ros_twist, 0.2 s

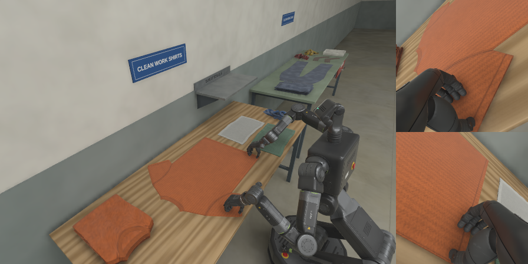R 503 17 16, 0 0 -100, 99 14 0, 40, tips 15 19 125, 21 74 125, 4 75 125, -12 75 122, -27 77 109. L 308 492 16, 0 0 -100, -99 -15 0, 40, tips 15 -19 125, 21 -74 125, 4 -75 125, -12 -75 122, -27 -77 109. Base. Camera -169 1178 1045, 62 -58 -53, -70 -71 -5

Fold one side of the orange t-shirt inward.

right_twist: {linear: {x: 0.009, y: 0.005, z: -0.007}, angular: {x: 0.00, y: -0.09, z: 0.00}}
right_gripper: {position: 0.029}
right_thumb: {thumb_x: 0.000, thumb_y: 0.032, thumb_z: 0.000}
right_index: {index_x: 0.000, index_y: -0.023, index_z: 0.000}
right_middle: {middle_x: 0.000, middle_y: -0.025, middle_z: 0.000}
right_ring: {ring_x: 0.000, ring_y: -0.024, ring_z: 0.000}
right_little: {little_x: 0.000, little_y: -0.024, little_z: 0.000}
left_twist: {linear: {x: 0.008, y: -0.002, z: -0.008}, angular: {x: 0.00, y: -0.09, z: 0.00}}
left_gripper: {position: 0.029}
left_thumb: {thumb_x: 0.000, thumb_y: -0.032, thumb_z: 0.000}
left_index: {index_x: 0.000, index_y: 0.023, index_z: 0.000}
left_middle: {middle_x: 0.000, middle_y: 0.026, middle_z: 0.000}
left_ring: {ring_x: 0.000, ring_y: 0.024, ring_z: 0.000}
left_little: {little_x: 0.000, little_y: 0.024, little_z: 0.000}
cmd_vel: {linear: {x: 0.000, y: 0.000}, angular: {z: 0.00}}
